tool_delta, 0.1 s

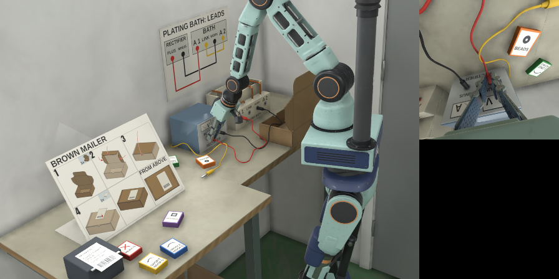R -60 926 1959, -38 87 30, -62 -1 -78, 12. Base. Camera 993, -3 43 90, 100 8 0

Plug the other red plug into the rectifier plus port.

R502500498500500500488 B500500500
